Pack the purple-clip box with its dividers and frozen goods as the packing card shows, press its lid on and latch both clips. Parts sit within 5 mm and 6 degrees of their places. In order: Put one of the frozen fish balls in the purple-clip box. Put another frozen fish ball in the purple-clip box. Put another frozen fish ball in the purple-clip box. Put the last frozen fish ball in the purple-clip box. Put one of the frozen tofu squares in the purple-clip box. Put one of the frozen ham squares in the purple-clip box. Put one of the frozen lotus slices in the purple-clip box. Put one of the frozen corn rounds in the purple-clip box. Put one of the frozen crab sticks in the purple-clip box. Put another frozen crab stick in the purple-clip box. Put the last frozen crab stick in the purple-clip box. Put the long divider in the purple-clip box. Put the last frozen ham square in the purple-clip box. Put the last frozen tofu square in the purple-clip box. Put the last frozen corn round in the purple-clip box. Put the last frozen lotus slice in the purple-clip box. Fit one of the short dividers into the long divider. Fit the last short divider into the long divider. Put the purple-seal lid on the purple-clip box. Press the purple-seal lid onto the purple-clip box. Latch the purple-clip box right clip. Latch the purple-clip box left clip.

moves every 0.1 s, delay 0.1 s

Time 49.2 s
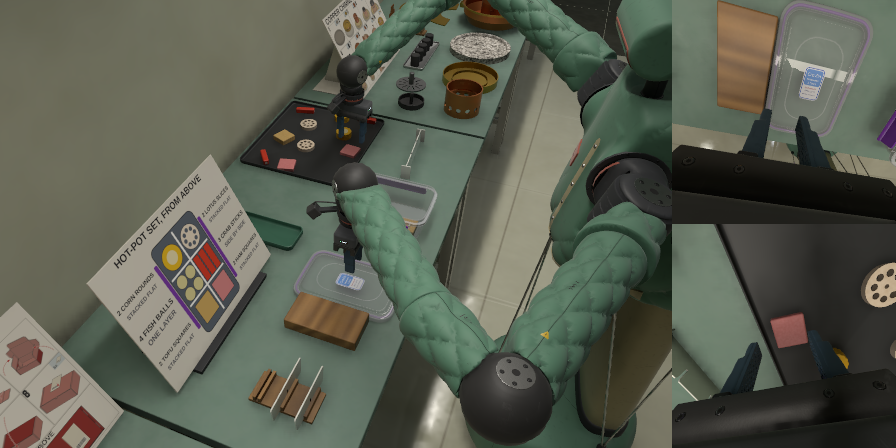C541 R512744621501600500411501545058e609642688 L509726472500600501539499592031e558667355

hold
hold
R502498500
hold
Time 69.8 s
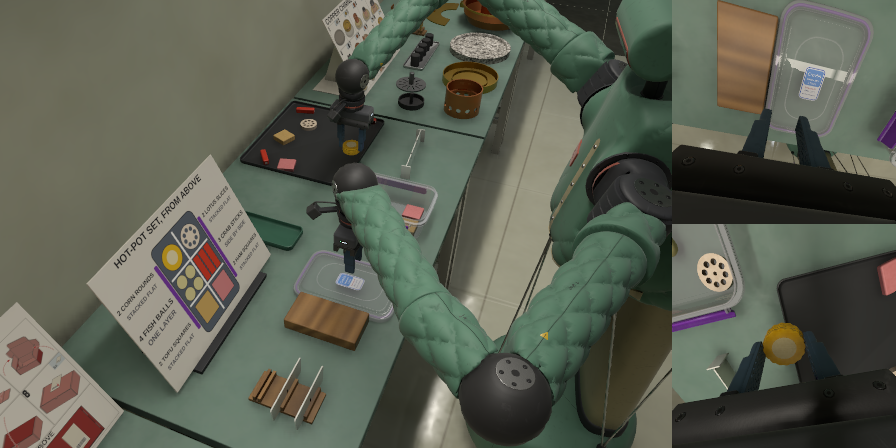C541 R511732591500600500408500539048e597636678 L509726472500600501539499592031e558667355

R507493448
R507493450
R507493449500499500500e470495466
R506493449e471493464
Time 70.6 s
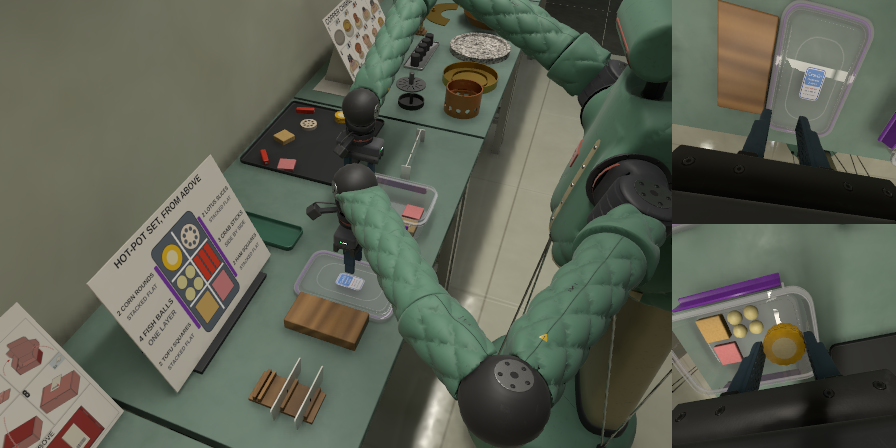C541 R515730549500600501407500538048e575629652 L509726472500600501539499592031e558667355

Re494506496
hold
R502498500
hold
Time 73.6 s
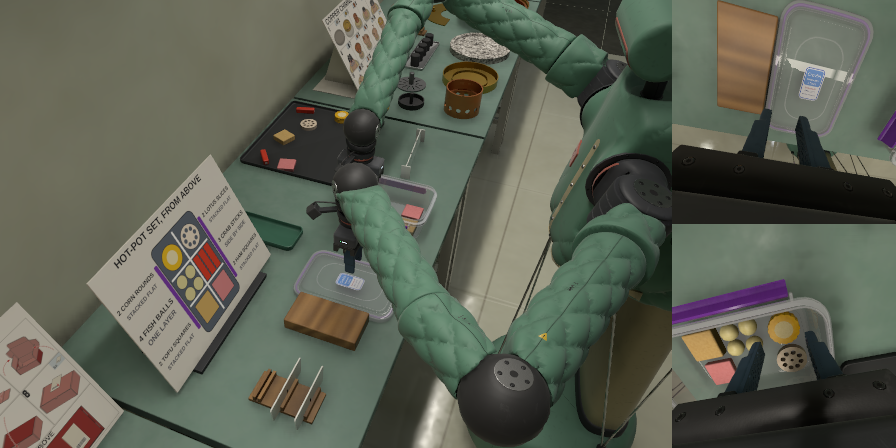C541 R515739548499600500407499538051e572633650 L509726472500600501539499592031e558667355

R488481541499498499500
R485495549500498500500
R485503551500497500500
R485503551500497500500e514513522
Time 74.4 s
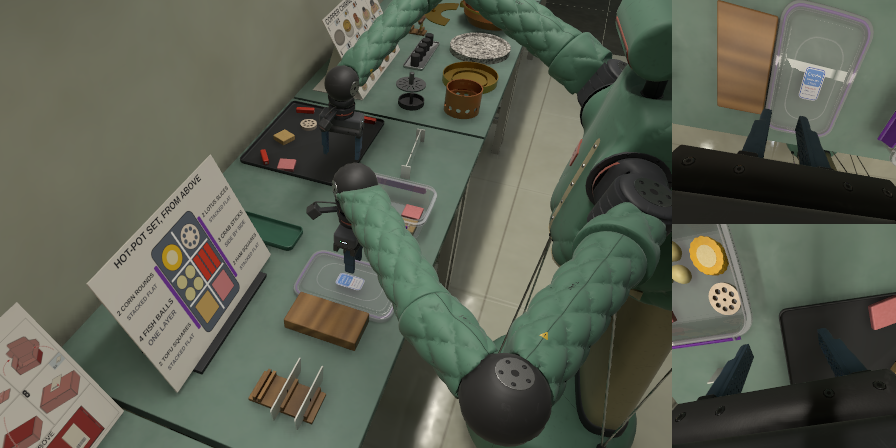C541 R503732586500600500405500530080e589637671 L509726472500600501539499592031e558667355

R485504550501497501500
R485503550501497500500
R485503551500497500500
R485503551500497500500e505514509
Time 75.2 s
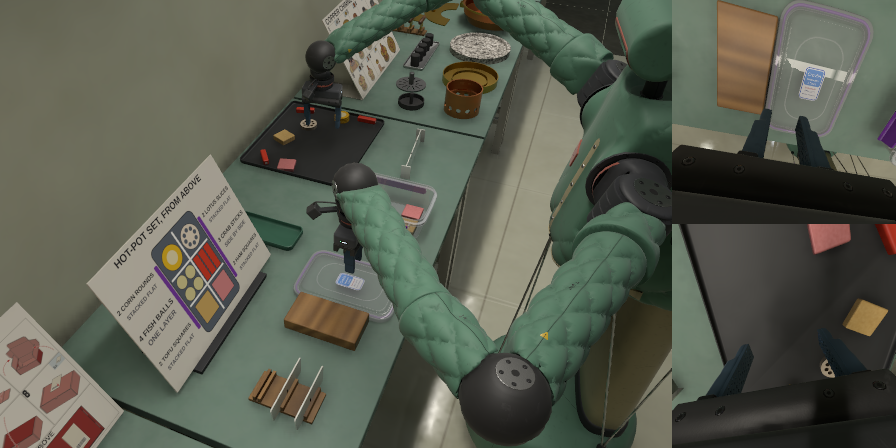C541 R490736631500600499402500521080e600646684 L509726472500600501539499592031e558667355

R485504551500497500500
R485504551500497501500
R485503551500497501500e492513498
R485502550501497500500e489512495
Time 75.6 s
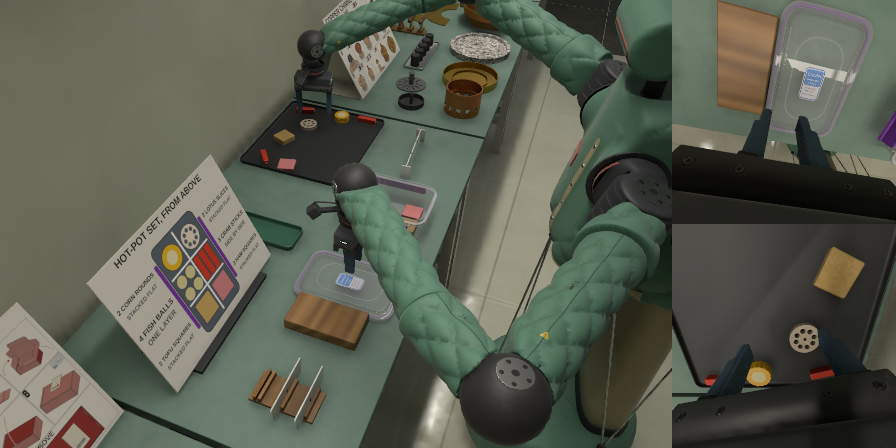C541 R483738653500600499401500516080e602652687 L509726472500600501539499592031e558667355

R485503549501497500500e488514494
R486505547e485517493
R490509535500498501500e485516493
R495513520
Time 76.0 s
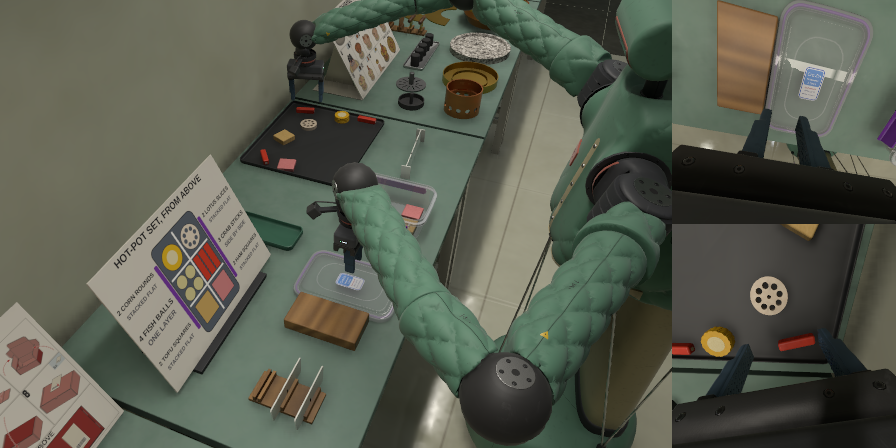C541 R476740675500600499401501513080e600656686 L509726472500600501539499592031e558667355

R498508509
R501502502501500500500
hold
R501498499
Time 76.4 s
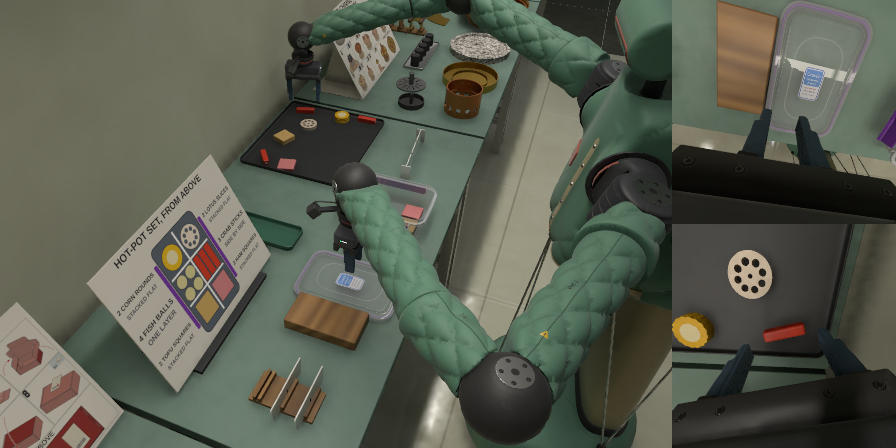C541 R474745681500600500401500511080e598658686 L509726472500600501539499592031e559667355

hold
hold
R501507500
R501515500
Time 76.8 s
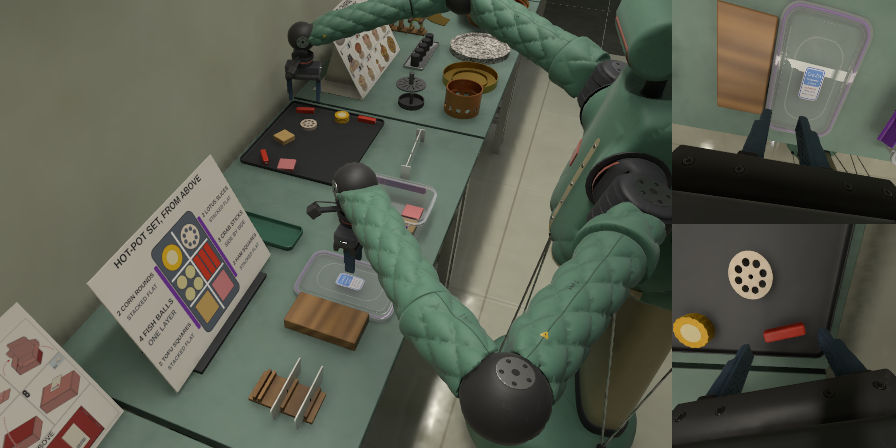C541 R474744681500600500401500511080e598658686 L509726472500600501539499592031e559667355

R501516501
R501513501
R502512500
R502510499
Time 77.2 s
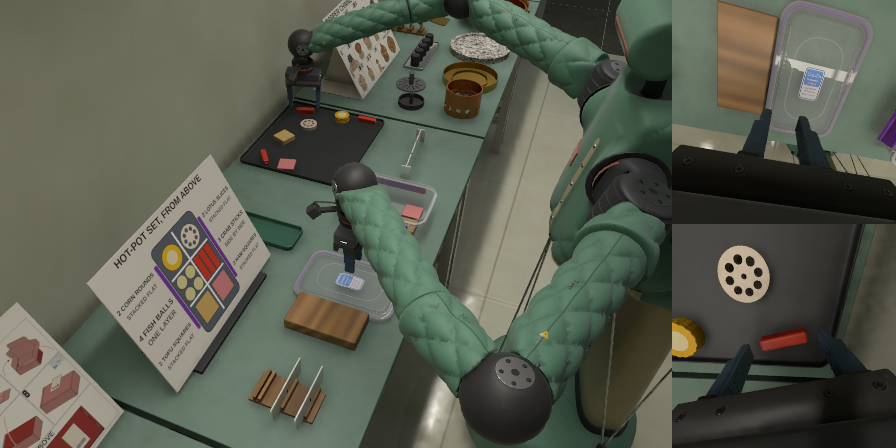C541 R474751681500600500401500511080e597662685 L509726472500600501539499592031e559667355

R501505500
R501501500
hold
R501499500500500500475
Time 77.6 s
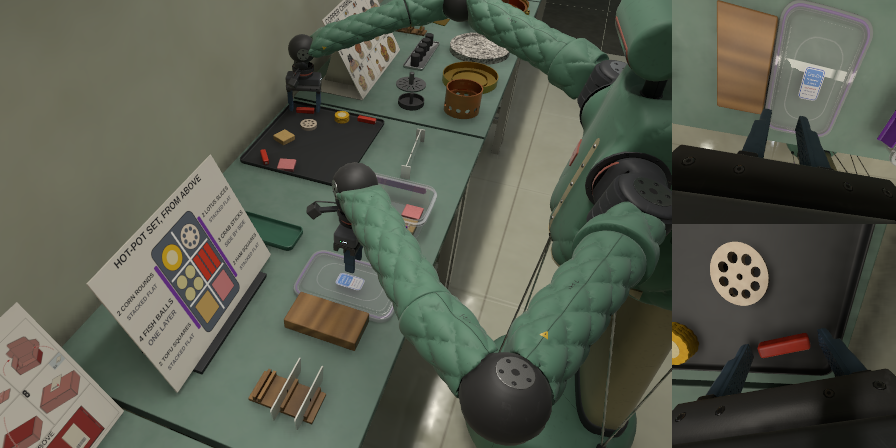C541 R474755681500600500401500511080e597663685 L509726472500600501539499592031e559667355

R501498500
hold
hold
R501497500
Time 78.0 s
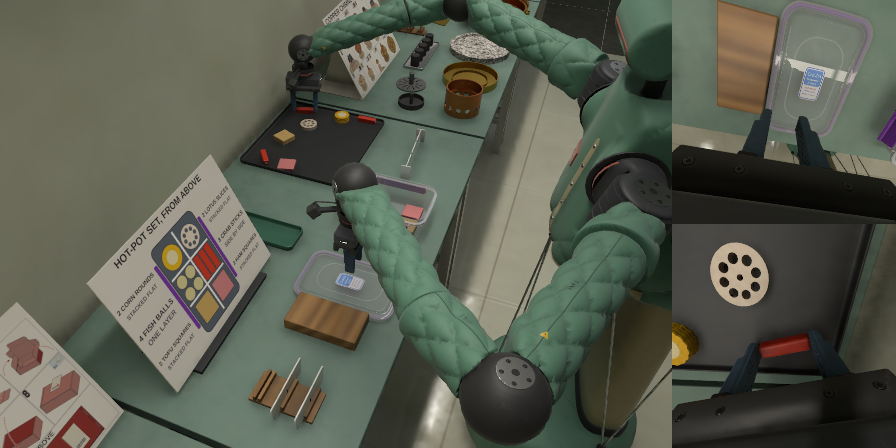C541 R474755681500600500401500511059e597663685 L509726472500600501539499592031e559667355

R501490500
R502480499
R504466496
R508459489500501500500e501482497
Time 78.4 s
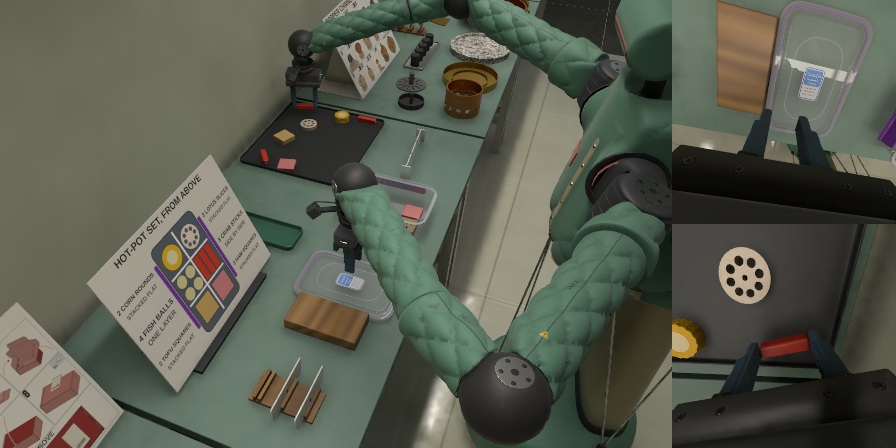C541 R474749680500600500401500511059e598662686 L509726472500600501539499592031e559667355

R515466474500502500500
R522480461500502500500
R525489455500503500500
R526493453499503500500
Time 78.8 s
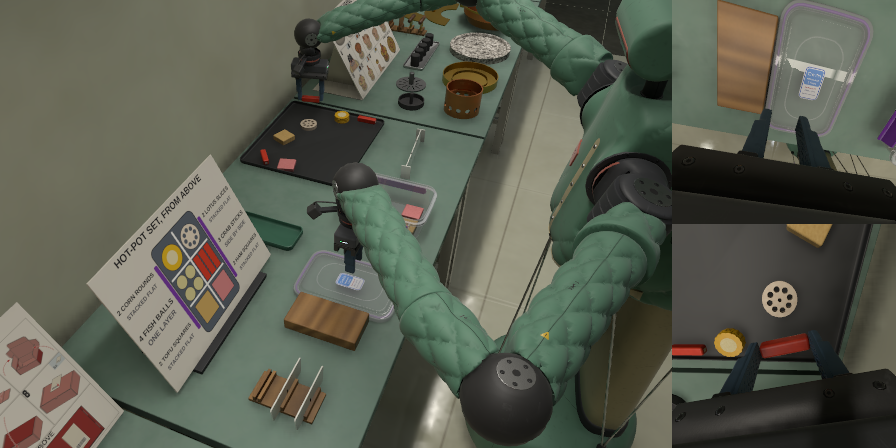C541 R481737667499600501401499514059e603653688 L510726472500600501539499592031e559667355

R526496454499503499500e501493499
R527495452499503499500e500492498
R527495452500503500500e499493497
R528495452500503500500e497494496
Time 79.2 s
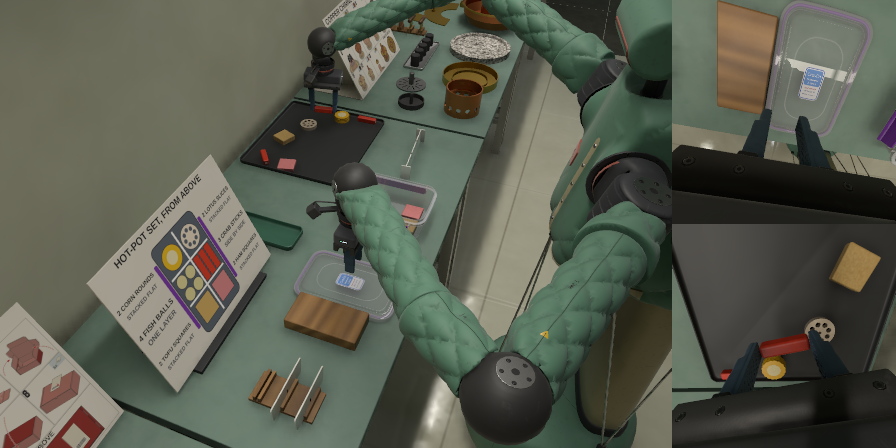C541 R492735646500600500402499518059e608648689 L509726472500600501539499592031e558667355

R527495453499503499500e495494495
R526494453499503499500e493494494
R527496453499504500500e492493493
R527496453500503500500
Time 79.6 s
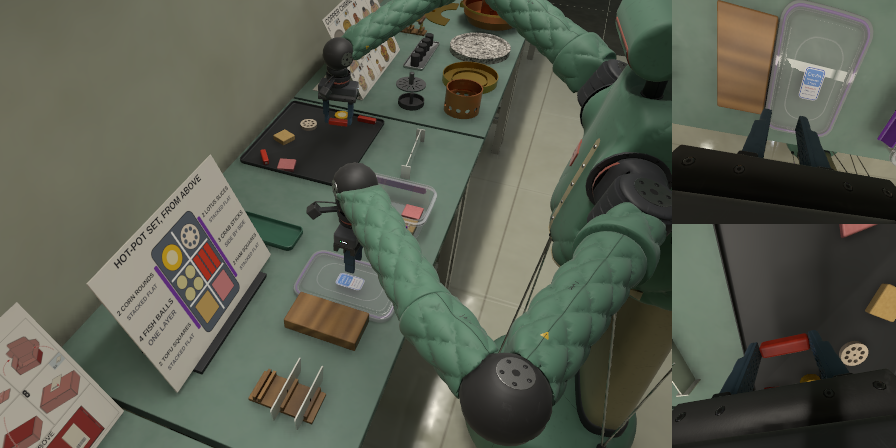C541 R503733625500600500403500523059e609644689 L509726472500600501539499592031e558667355

R526495453500503500500
R526494453499503500500
R527495453499503499500
R527495454499503499500e483491485
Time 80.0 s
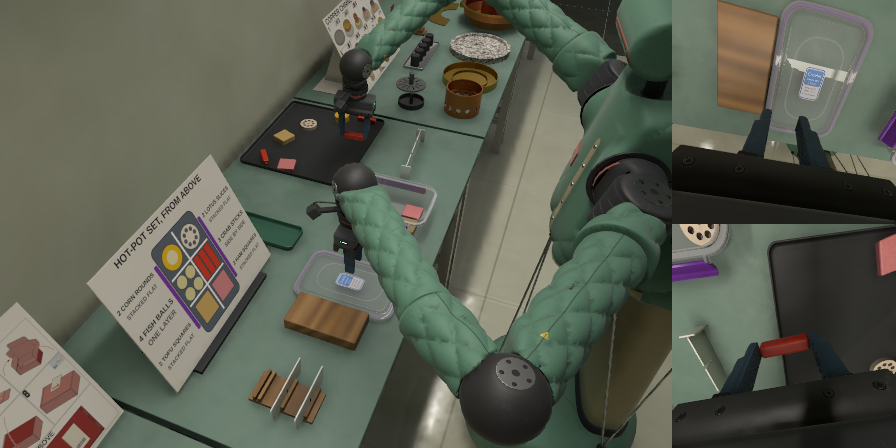C541 R514731604499600500404499528059e606639685 L509726472500600501539499592031e558667355

R527495453500503500500e481489482
R527494453500503500500e480490481
R527495453499503500500e479492480
R526495454499503500500e478492479
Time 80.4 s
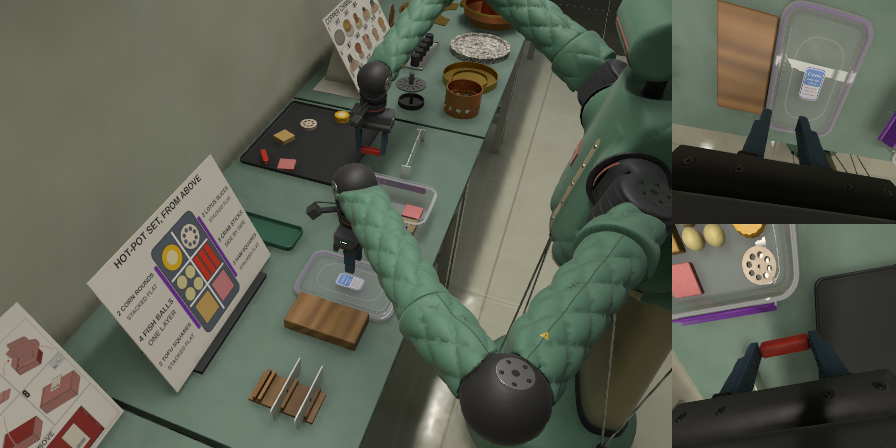C541 R526730583500600501405499532059e600634679 L509726472500600501539499592031e558667355

R527495454500503500500e476493476
R525496456500503500500e476492475
R519503467499502500500e480498480
R513509480e484504486
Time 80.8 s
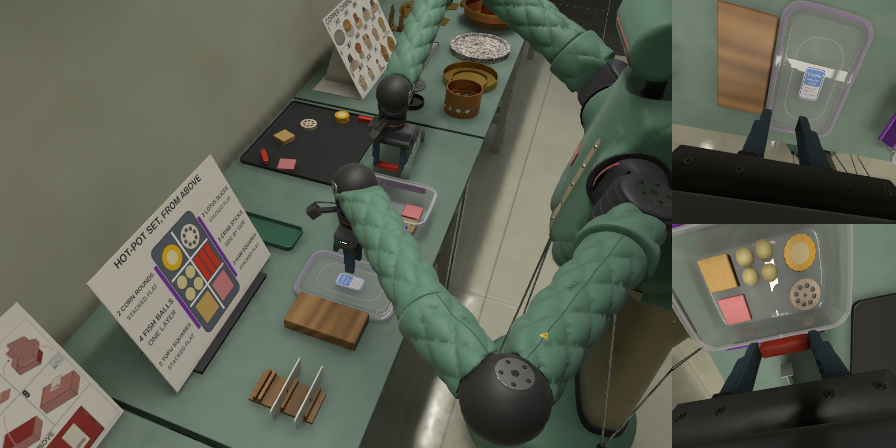C541 R536729563499600501407499537059e591629669 L509726472500600501539499592031e558667355

R507508492499501499500
hold
hold
hold
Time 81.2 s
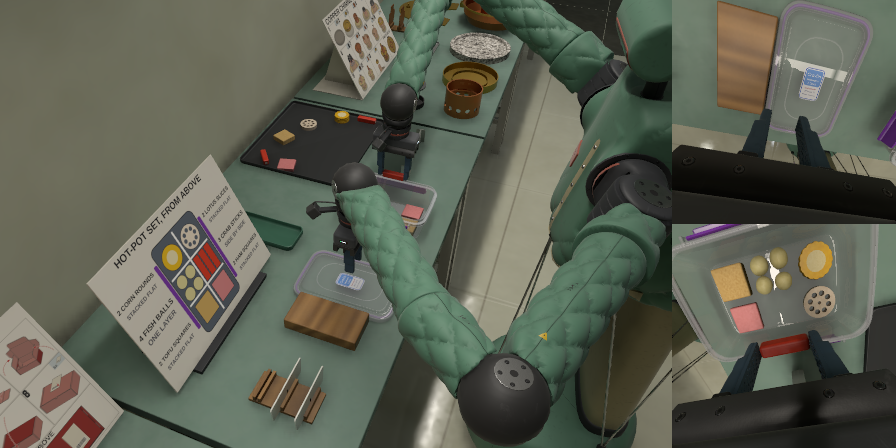C541 R538732560500600500407500538059e588629666 L509726472500600501539499592031e558667355

R501509500
R501521500
R501530500
R501533500500500501500e485518494
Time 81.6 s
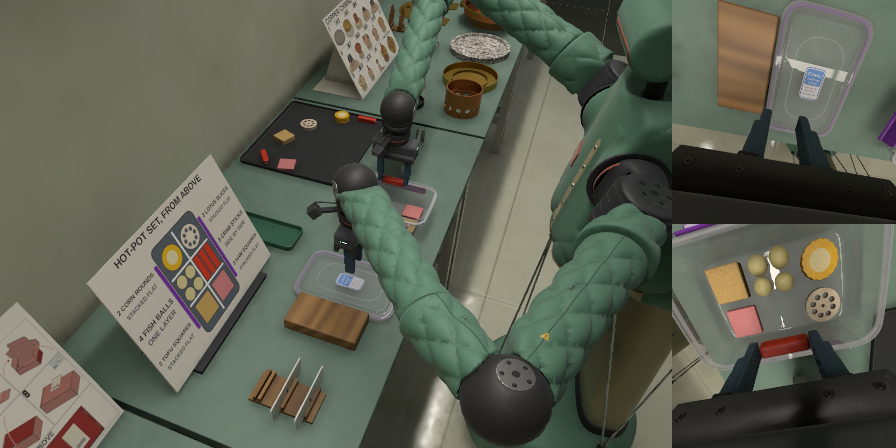C541 R538738560501600500407501538059e586632666 L509726472500600501539499592031e558667355

R501530500
R502523500
R502518501
R502514502
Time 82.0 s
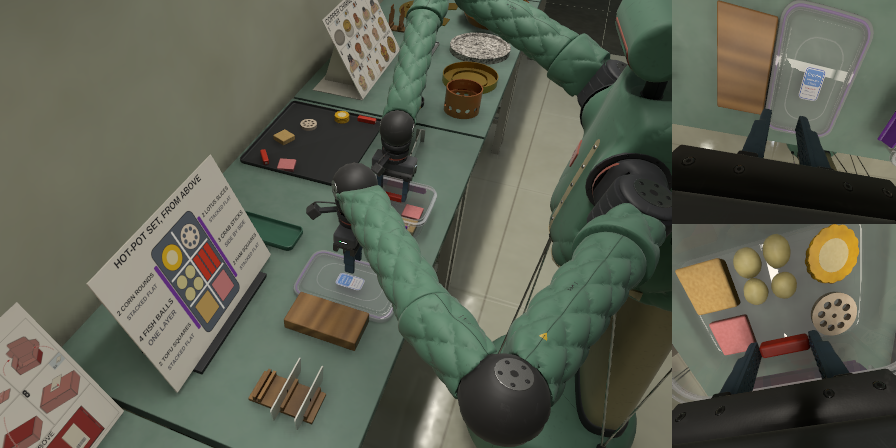C541 R538751559500600500407500538059e581638664 L509726472500600501539499592031e558667355

R501508502
R501502501500500500510
R501499500500500500505
R501498500
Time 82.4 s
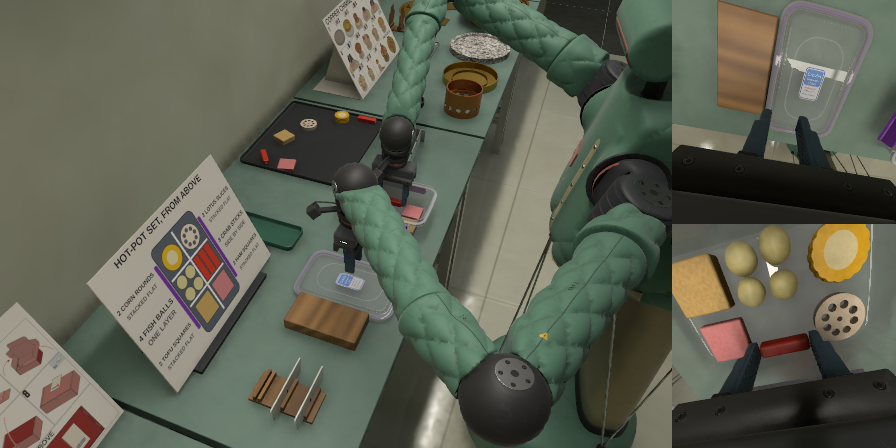C541 R538754560500600500407500538068e580641664 L509726472500600501539499592031e558667355

hold
hold
hold
R502487501
R502474501e505487499
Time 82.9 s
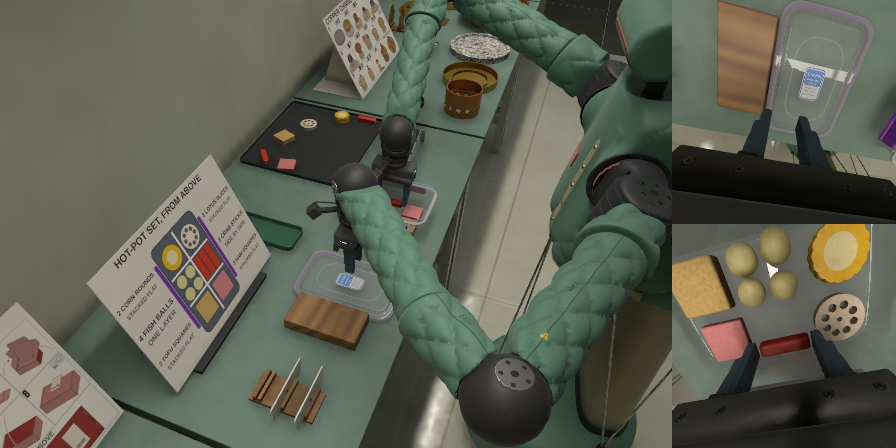C541 R538754560500600500407500538064e580641664 L509726472500600501539499592031e558667355

R501460501e510479501
R501452503500500500516
R499456516
R497467531
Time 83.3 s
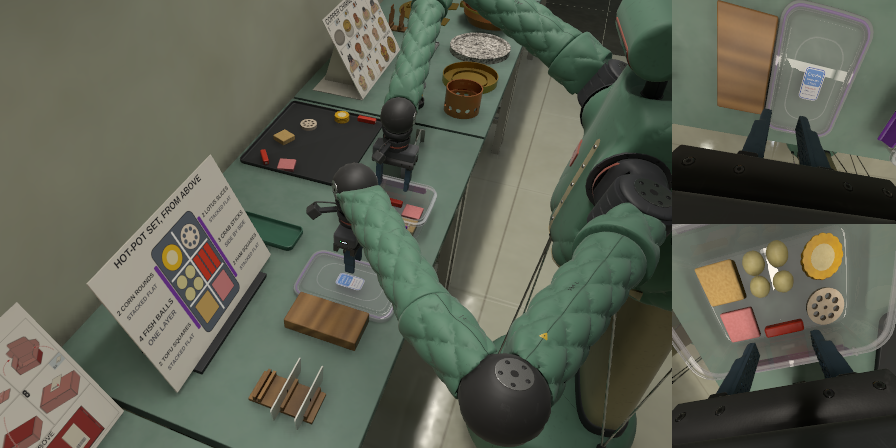C541 R538738560500600500407500538064e586632666 L509726472500600501539499592031e558667355

R495483545e529502527
R494498552e529510529
R494505553e527515527
R494506553e527516526
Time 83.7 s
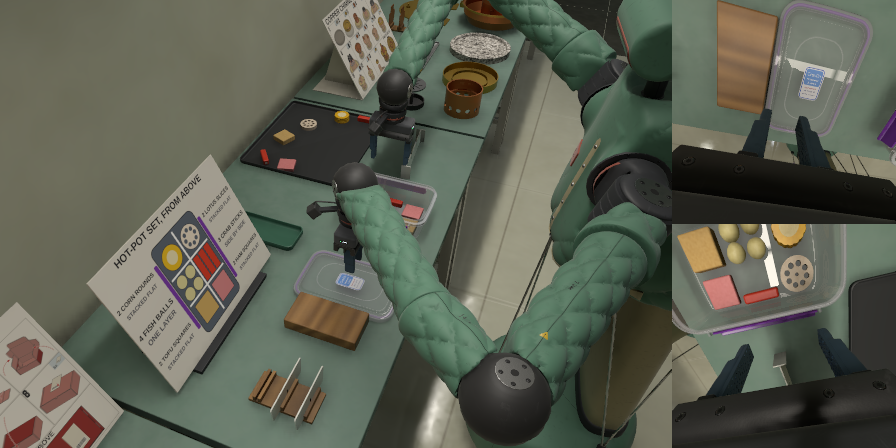C541 R536730578500600500407500538080e600631678 L509725472500600501539499592031e558667355

R494504552e527515524
R494505554e527515522
R494505553501499500500e525516520
R494505553e523515517
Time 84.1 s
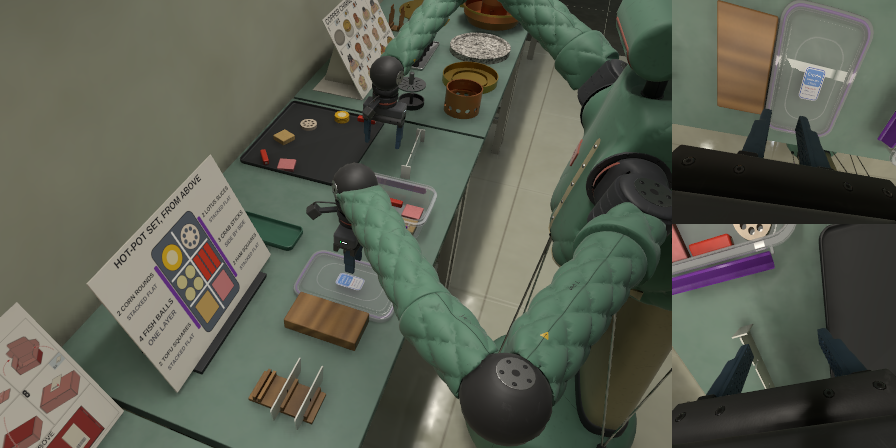C541 R533733601500600499407500538080e615638690 L509726472500600501539499592031e558667355

R494505554e523514516
R494505553e521513514
R494506554e520523515
R494505552e519528515
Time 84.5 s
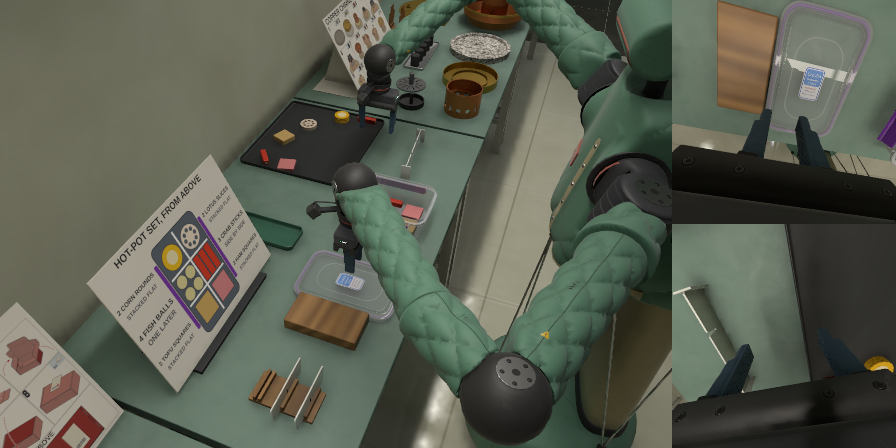C541 R530736625500600500407500537080e627644698 L509725472500600501539499592031e558667355

R494505553e516522511
R494505553e513512507
R494505554e512511506
R494505548e507509504
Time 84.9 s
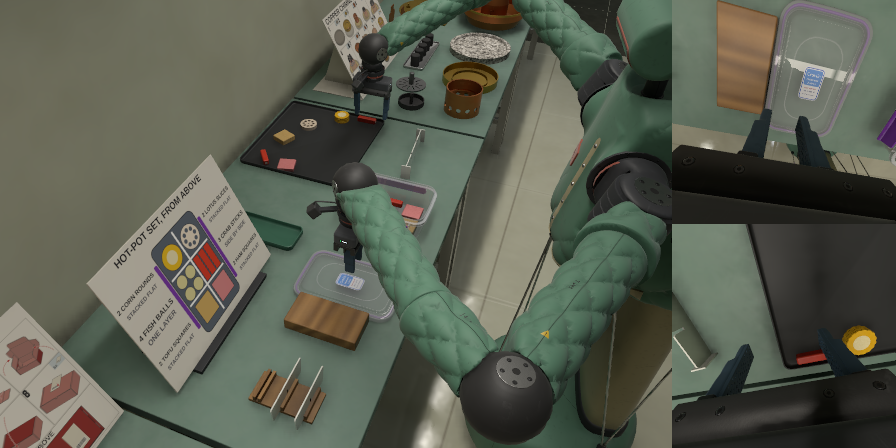C541 R527739649500600500407500537080e638653704 L509726472500600501539499592031e558667355

R496510536e501508502
R498514522e495507500
R500509510
hold
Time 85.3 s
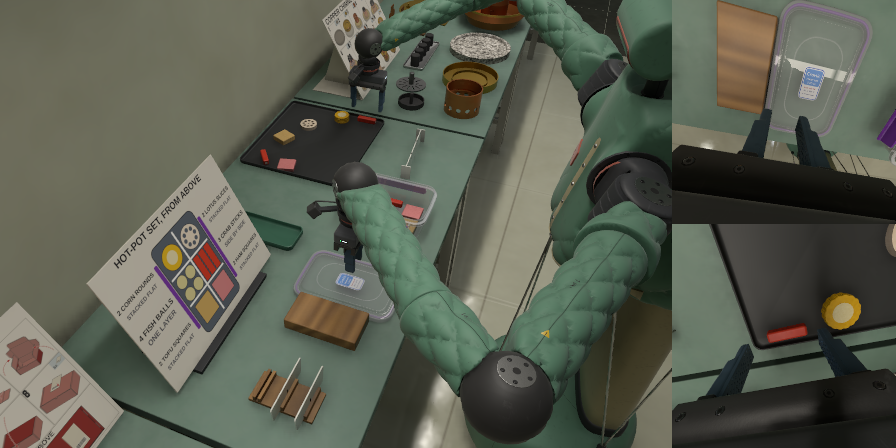C541 R525744665500600500407500537080e641656705 L510725472500600501539499592031e558667355

hold
hold
R501499499
hold
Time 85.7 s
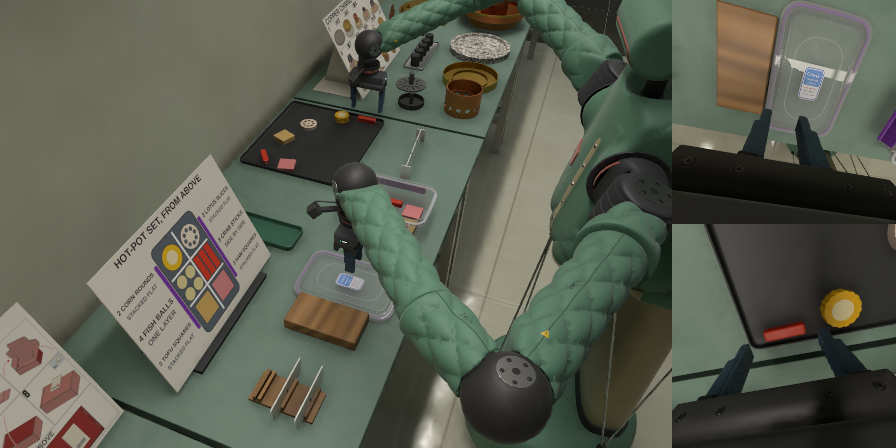C541 R525744665500600500407500537080e642657705 L510725472500600501539499592031e558667355

R500499499
R500499498
hold
hold
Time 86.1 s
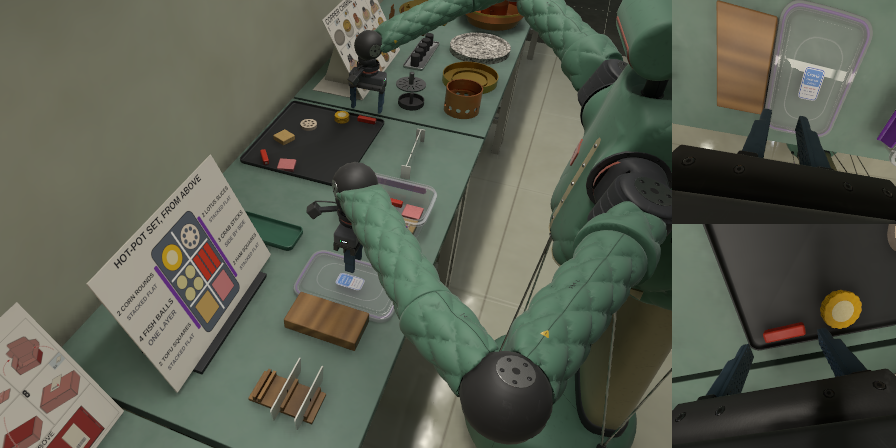C541 R525745665500600500407500537080e641657705 L509725472500600501539499592031e558667355

hold
R501507500
R501515500500499500500
R501516500
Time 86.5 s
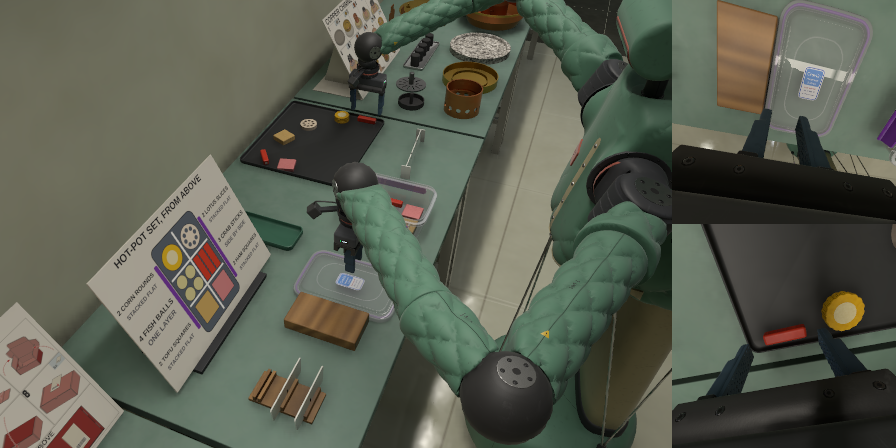C541 R525747665500600500407500537080e641657705 L510725472500600501539499592031e558667355

R501513500
R501512500
R501510500
R501505499
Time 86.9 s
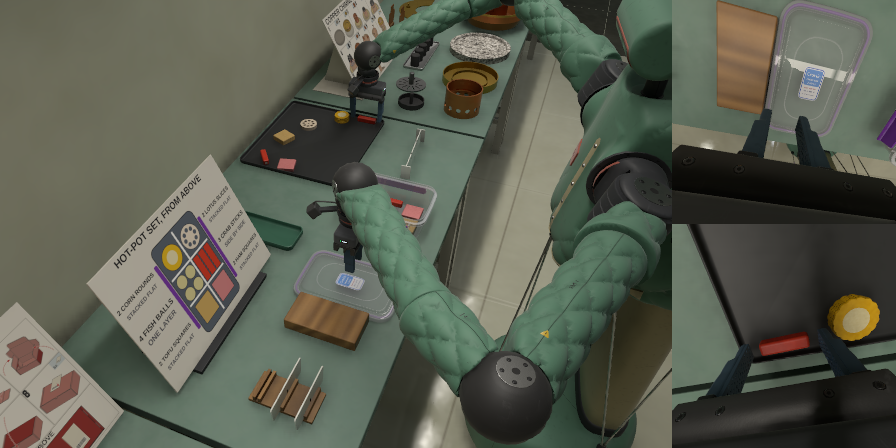C541 R525754665500600500407500536080e639660705 L509726472500600501539499592031e558667355

R501501499
hold
R501499500500500501475
hold
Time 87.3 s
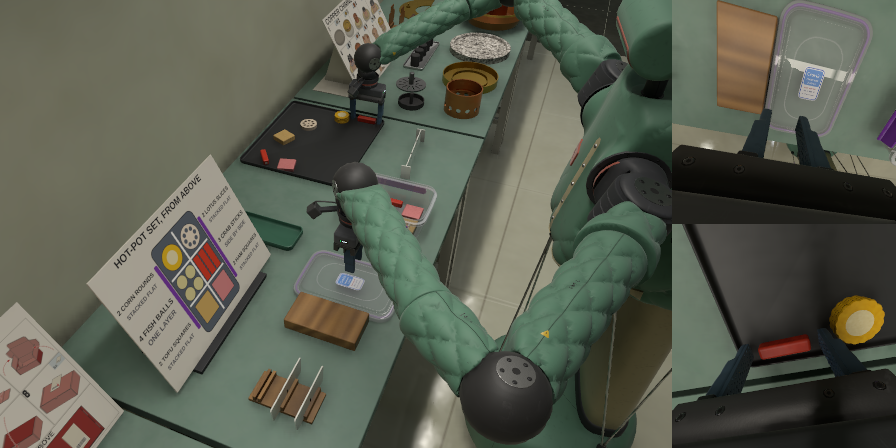C541 R525755665500600500407500536080e639660705 L510725472500600501539499592031e558667355

R502498500500500500500
hold
hold
hold
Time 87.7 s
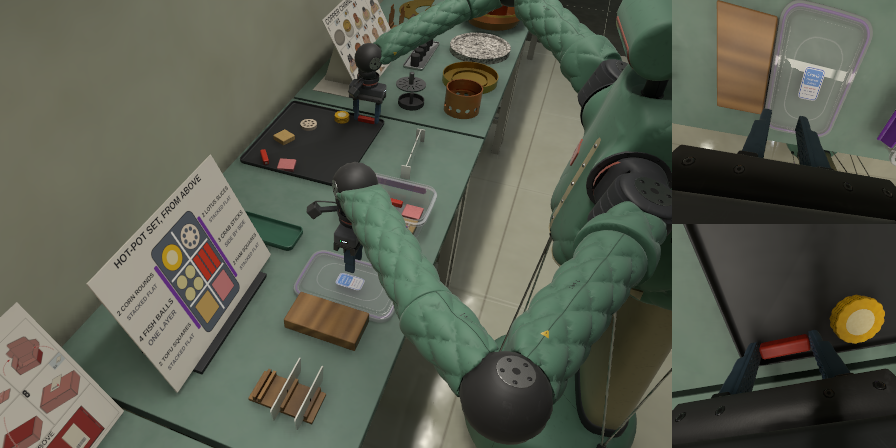C541 R525755665500600500407500536059e640661706 L509725472500600501539499592031e558667355

R501497499
R501490499e493495497
R501480499e495491497
R501467495
R502460488
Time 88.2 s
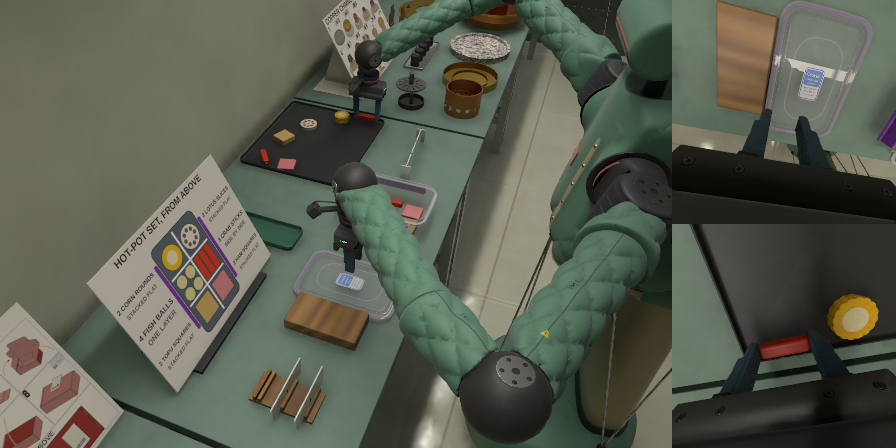C541 R525751665500600500407500536059e640658705 L509726472500600501539499592031e558667355

R504467473
R506477457e484488493
R506488450e478488491
R506492447e474489489
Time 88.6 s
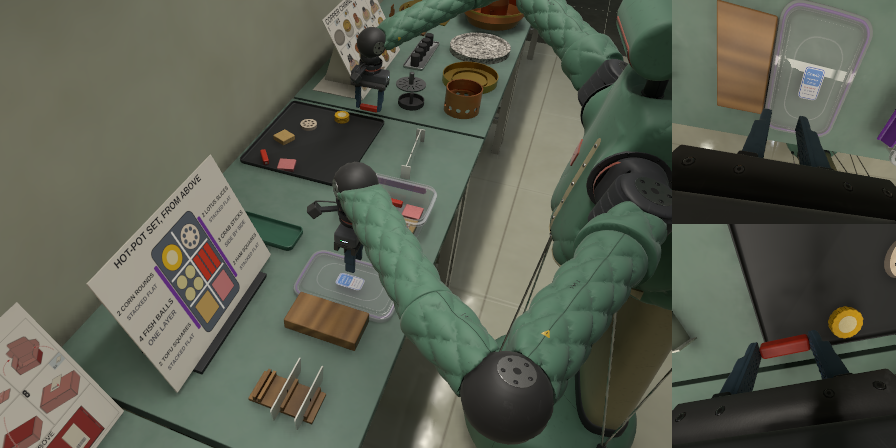C541 R527738654500600500407499536059e640653704 L510725472500600501539500592031e558667355

R507494448e472491488
R507493447499501500500e471490487
R507493447e470490486
R507494448e468491484
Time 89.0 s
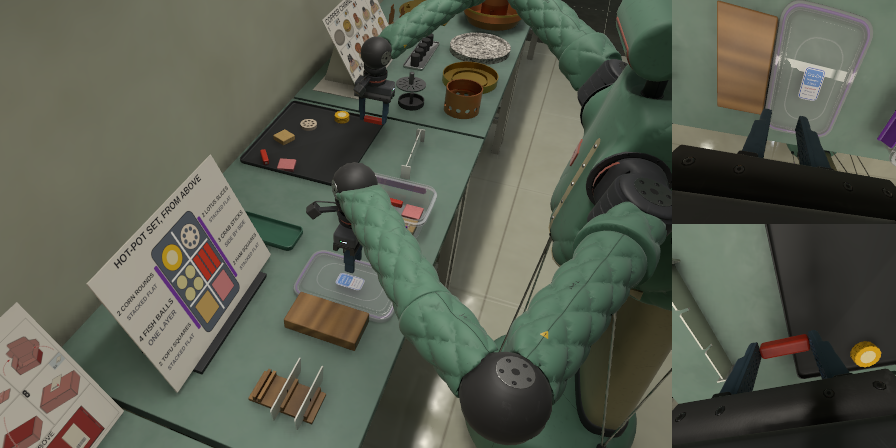C541 R529735630500600500407500537059e630648700 L509725472500600501539499592031e558667355

R507494447e466491482
R507494449e466491481
R507494447e464490478
R507494448e464491477
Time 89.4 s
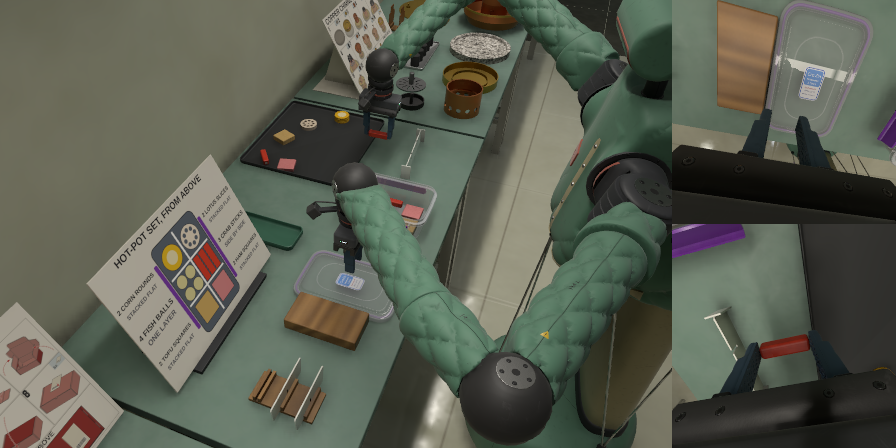C541 R531733607500600500407500537059e618643693 L509726472500600501539499592031e558667355

R507494447e463490474
R507494448500501500500
R507494448
R507494448
